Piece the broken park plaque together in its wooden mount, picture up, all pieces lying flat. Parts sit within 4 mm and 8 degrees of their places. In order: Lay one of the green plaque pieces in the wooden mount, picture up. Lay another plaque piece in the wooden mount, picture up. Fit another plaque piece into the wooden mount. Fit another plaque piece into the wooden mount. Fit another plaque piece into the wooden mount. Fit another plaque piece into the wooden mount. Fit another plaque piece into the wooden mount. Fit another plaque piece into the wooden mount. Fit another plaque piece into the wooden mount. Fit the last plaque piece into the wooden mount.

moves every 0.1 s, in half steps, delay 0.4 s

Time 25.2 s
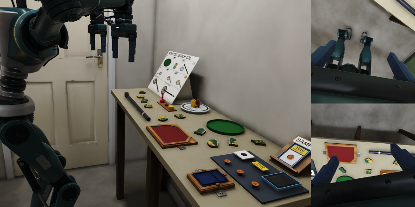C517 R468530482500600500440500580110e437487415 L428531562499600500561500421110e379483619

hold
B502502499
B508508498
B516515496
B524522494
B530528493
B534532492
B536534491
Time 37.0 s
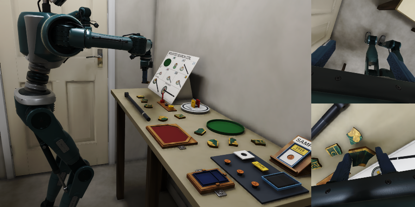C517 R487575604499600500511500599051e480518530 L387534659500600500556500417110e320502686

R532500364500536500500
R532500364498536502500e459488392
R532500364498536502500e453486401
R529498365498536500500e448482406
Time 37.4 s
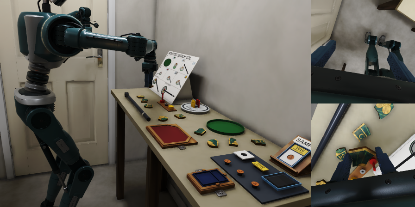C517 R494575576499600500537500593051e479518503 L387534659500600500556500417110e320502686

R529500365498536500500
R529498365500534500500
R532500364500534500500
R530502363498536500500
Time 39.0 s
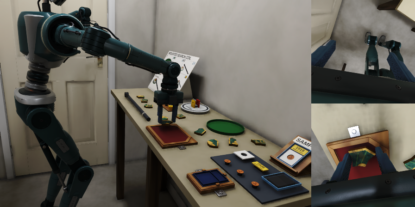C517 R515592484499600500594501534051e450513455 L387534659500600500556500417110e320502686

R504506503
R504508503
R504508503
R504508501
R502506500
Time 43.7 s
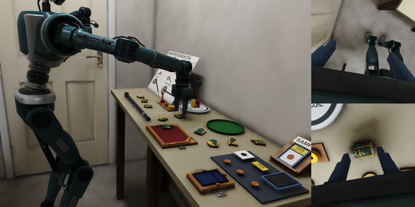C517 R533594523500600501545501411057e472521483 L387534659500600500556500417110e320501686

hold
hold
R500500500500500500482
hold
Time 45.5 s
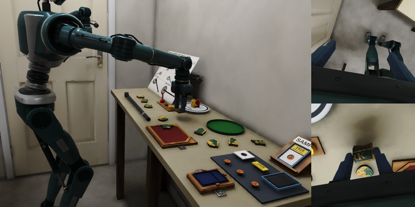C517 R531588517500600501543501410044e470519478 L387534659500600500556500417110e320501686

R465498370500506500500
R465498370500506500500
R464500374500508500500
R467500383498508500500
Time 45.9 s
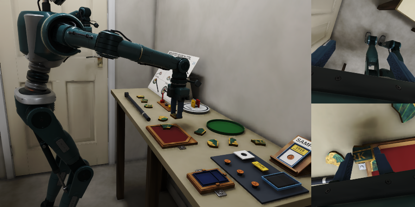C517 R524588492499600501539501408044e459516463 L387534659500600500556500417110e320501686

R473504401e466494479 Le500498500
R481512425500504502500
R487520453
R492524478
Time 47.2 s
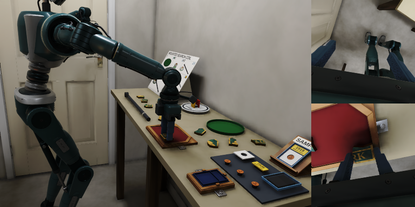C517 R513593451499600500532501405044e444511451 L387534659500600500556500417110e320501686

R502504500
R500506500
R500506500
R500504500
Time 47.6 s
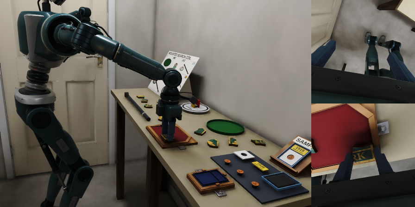C517 R514594452500600501533501405044e444511451 L387534659500600500556500417110e320501686

R498502498
hold
R498500498
hold
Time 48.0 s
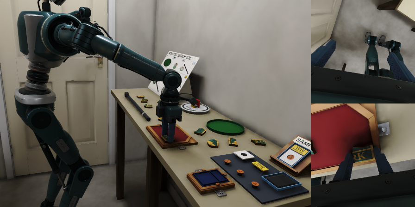C517 R514595452500600501533501405044e445511451 L387534659500600500556500417110e320501686

hold
R500500500
hold
hold
R500500500500500500510
R500500500500500500506
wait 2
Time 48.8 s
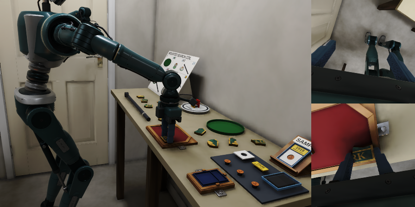C517 R514596451500600501533501405044e445511451 L387534659500600500556500417110e320501686

hold
hold
R500486502
R499466504
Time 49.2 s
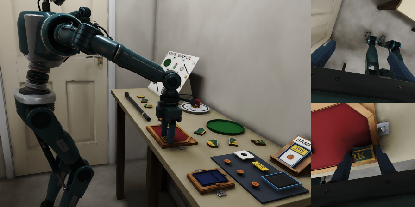C517 R514596451500600501532501405050e445511451 L387534659500600500556500417110e320501686

R496440520500496500500
R492424541500490500497
R487426573500480500500
R482440598500472502500
R478466620500466502500
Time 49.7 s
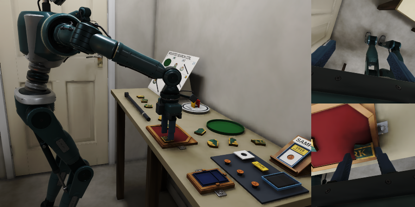C517 R514591452500600501533501406050e444511450 L387534659500600500556500417110e320501686

R475486634502464500500
R474500638502462500500
R474502638502462500500
R474502640502462502500
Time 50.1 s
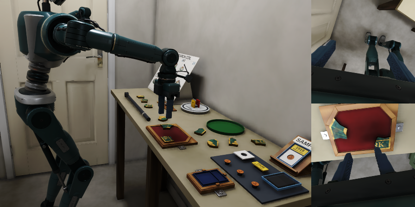C517 R511577468500600500548500412047e439508448 L387534659500600500556500417110e320501686

R474500640502462502500
R474500638500462500500
R474500638500462500500e566518556
R472502639500462500500e572512570
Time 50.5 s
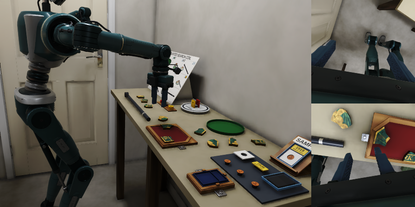C517 R505576497500600501570500428047e444510451 L387534659500600500556500417110e320501686

R474500638502462500500
R474500638502462500500
R474504640502462500500
R472518637500462500500
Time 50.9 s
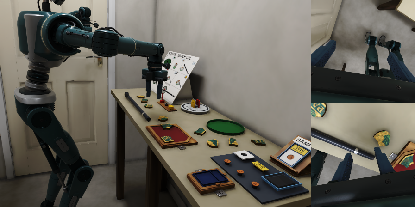C517 R499576525500600500587500450047e457514461 L387534659500600500556500417110e320501686

R473534635500462500500
R475556622500466500500
R479570604502472500500
R485562573502480500500
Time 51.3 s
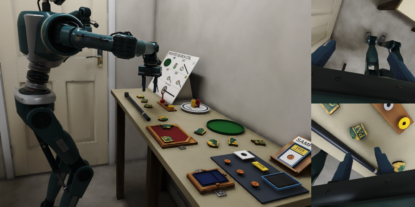C517 R494576551500600500596500472047e471517479 L387534659500600500556500417110e320501686

R491542545502488498500
R496520520502494498500
hold
R502500498500500500500
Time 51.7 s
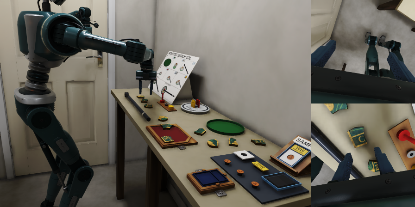C517 R489588578499600500600501499047e478524502 L387534659500600500556500417110e320501686

hold
hold
R498506498
R497514495
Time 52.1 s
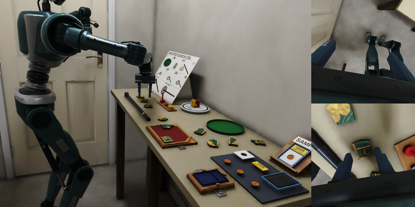C517 R488592582500600501600500503047e479527508 L387534659500600500556500417110e320501686

R497520495
R498522498
R498520500e500502502
R500516500
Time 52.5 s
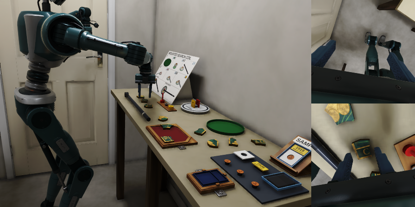C517 R488593582500600501600500502047e479527508 L387534659500600500556500417110e320501686

hold
hold
hold
R500500500500500500483
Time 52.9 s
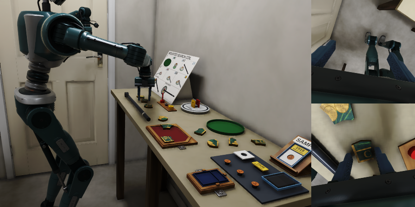C517 R487597581500600501600500502047e479528508 L387534659500600500556500417110e320501686

hold
hold
hold
hold
hold
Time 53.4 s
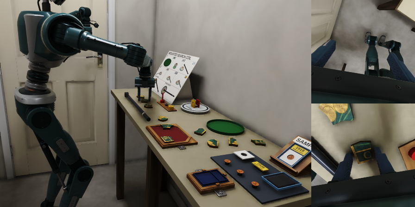C517 R487598581500600501600500502043e479528508 L387534659500600500556500417110e320501686

R500498500500500500493
R500486500500500500504
R501466496500502500500
R504438480500508500500
R506418458500516500500
R513412427500528500500
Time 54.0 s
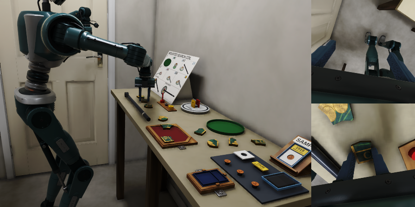C517 R487598581500600500600500502035e479528508 L387534659500600500556500417110e320501686

R517424397500538500500
R519448375500546502500
R521474364500550502500
R522490360500554502500
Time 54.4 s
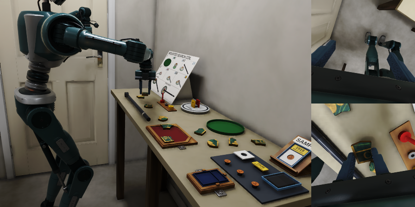C517 R488584575500600501600500495035e479523503 L387534659500600500556500417110e320501686

R520498359500554500500
R520500359498552500500
R523500358498552500500
R522500360500552500500
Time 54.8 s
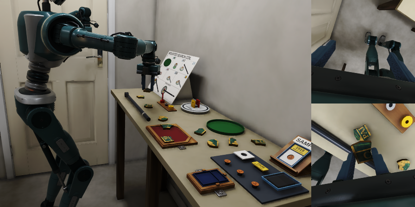C517 R493575549500600501592501462035e471517480 L387534659500600500556500417110e320501686

R522502360500552500500
R522518360498550502500
R521538364498550502500e446488465
R518560379498544500500e464498476
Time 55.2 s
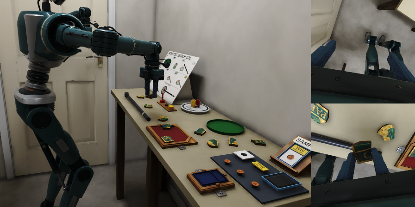C517 R497575520500600501571501430035e456513460 L387534659500600500556500417110e319501686

R514570403500536500500
R508558438500522498500 L500500500
R503542464498512500500
R503518486498506500500
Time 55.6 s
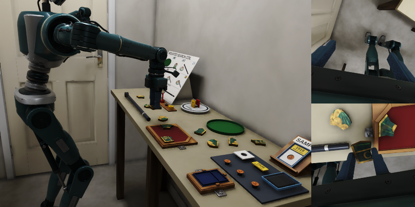C517 R502581492499600501541501409035e443509450 L387534659500600500556500417110e320501686

hold
hold
hold
R500500500
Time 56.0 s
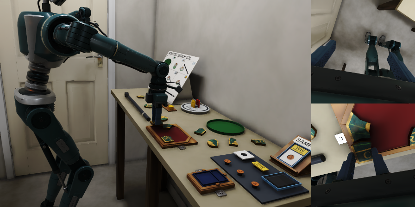C517 R503591480499600501527501404035e441509449 L387534659500600500556500417110e320501686

hold
R500504500500498500500
R500506500
R500508500500498500500
R500508500
R500508502
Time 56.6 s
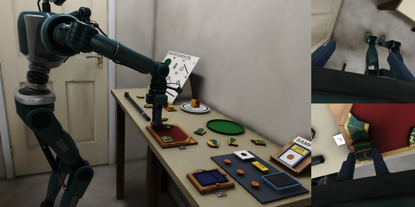C517 R504592480499600501526501404035e441510449 L387534659500600500556500417110e320501686

R500508500
R498506500
R498506500
hold
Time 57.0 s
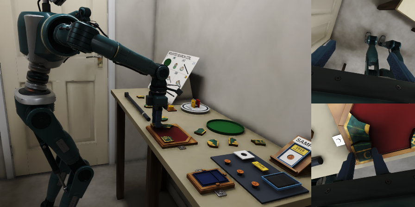C517 R504594480499600501527501404035e441510449 L387534659500600500556500417110e320501686

R500502502
hold
R498502502
hold
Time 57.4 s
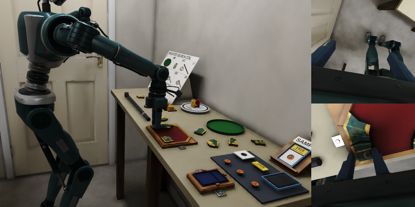C517 R504595480500600501527501404035e442510449 L387534659500600500556500417110e320501686

R500498500
hold
hold
hold
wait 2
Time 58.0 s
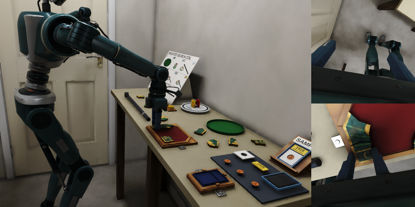C517 R504596480500600501527501404035e442510450 L387534659500600500556500417110e320501686

R500500500500500500510
R500500500500500500505
hold
hold
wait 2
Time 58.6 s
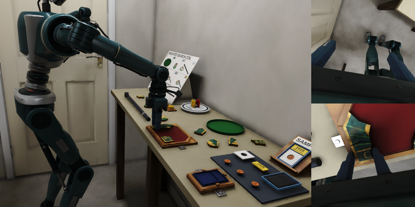C517 R504595480499600501527501404043e442510450 L387534659500600500556500417110e320501686

R498484502
R499464506500498500500
R498438522500490500500
R495422546500480500517
R492428580500464500500
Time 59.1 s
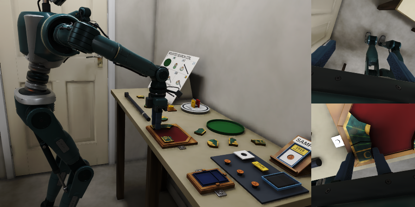C517 R504595480499600501527501404040e442510450 L387534659500600500556500417110e320501686

R488448610500452500500
R486474632500442500500
R486490642500436500500
R485500646500434500500
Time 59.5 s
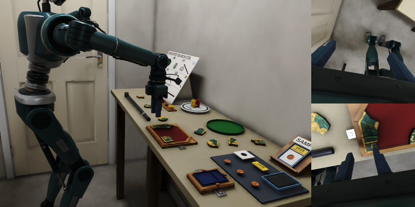C517 R503582486500600501537501407045e440509448 L387534659500600500556500417110e320501686

R483502645502436500500
R482500647502436500500e578520579
R483502644500436500500e574520588
R486512632500440500500e565522593
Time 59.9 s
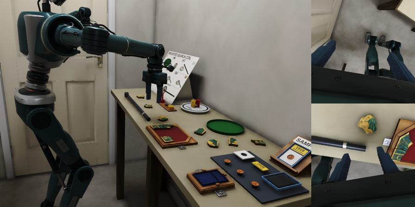C517 R500577513500600500572500431057e450512455 L387534659500600500556500417110e320501686

R486530611500450502500e552524588
R490552580502464500500
R494568550502478498500
R498560522500490500500
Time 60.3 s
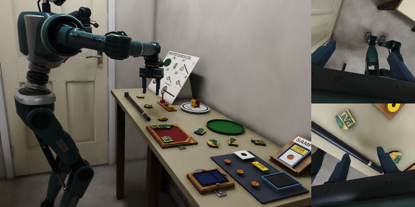C517 R496577543500600500596500471057e466517471 L387534659500600500556500417110e320502686

R499542506500496500500
R500520500
hold
hold
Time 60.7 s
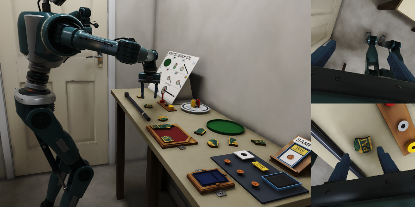C517 R494588558500600500600500494057e474522486 L387534659500600500556500417110e320502686

R500508498
R500514498500502500500
R498522498
R498522500
R500520500
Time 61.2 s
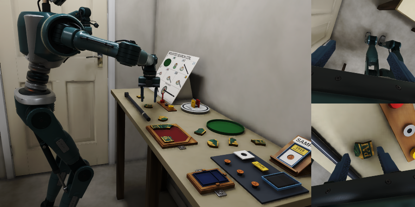C517 R494592559500600500600500495057e474524487 L387534659500600500556500417110e320501686

R500516500
hold
hold
hold
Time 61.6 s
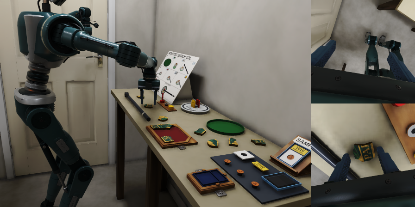C517 R494595558500600500600500494057e474526487 L387534659500600500556500417110e320501686

R502500500500500500482
hold
R500500500
hold
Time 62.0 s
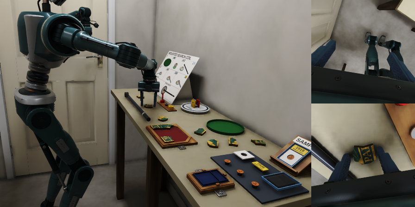C517 R494598558500600500600500494057e474527488 L387534659500600500556500417110e320501686

R500496500
R500486500500500500493
R500470498500502500504
R503446486500512500500
R506424469500526500500
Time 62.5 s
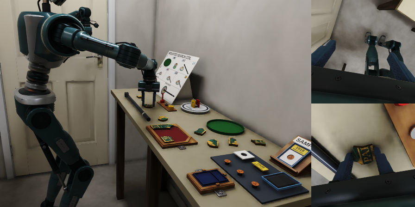C517 R494598558500600500600500494045e474527488 L387534659500600500556500417110e320501686

R512414441500548500500
R515422417500566502500
R519444398500582502500
R521466386500594500500
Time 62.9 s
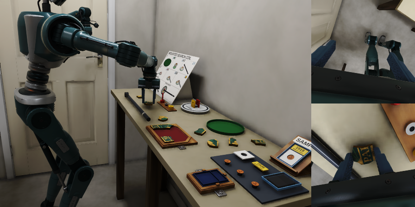C517 R494594558500600500600500493045e473525486 L387534659500600500556500417110e320501686

R520486380500598500500
R520496380500598500500
R520500380498598500500
R523500378498598500500
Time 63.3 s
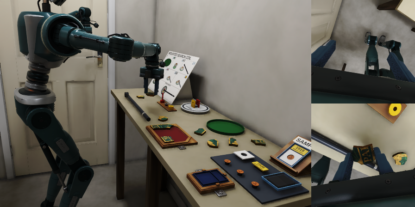C517 R497577541500600501586501449045e467518473 L387534659500600500556500417110e320501686

R522498380498598500500
R521500378500600500500
R520502380500598500500
R520506380500598500500e466492477
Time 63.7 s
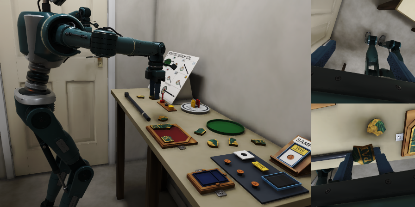C517 R501575517500600501532501405045e454514458 L387534659500600500556500417110e320502686

R520524382498596500500e475498485
R519542387498592500500e484500491
R516562401498580500500
R514568421500564500500
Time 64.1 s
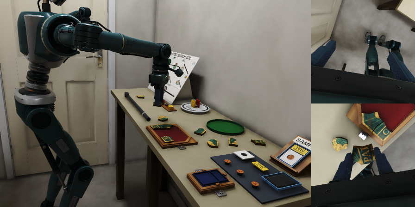C517 R506575492500600501462501408045e444509451 L387534659500600500556500417110e320502686

R508556449500542500500
R506534473498522500500
R502516490498508500500
hold
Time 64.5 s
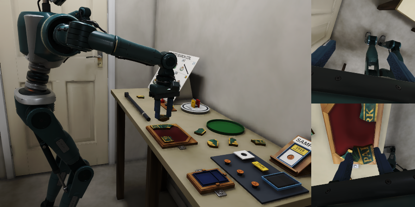C517 R510581471500600501417500445045e440509449 L387534659500600500556500417110e320501686

hold
hold
R500500500
R500502500
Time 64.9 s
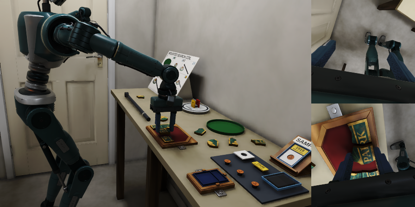C517 R512592461499600501405500470045e443510450 L387534659500600500556500417110e320501686

R500506500
R500508500
R500508500
R502508502
R502508502
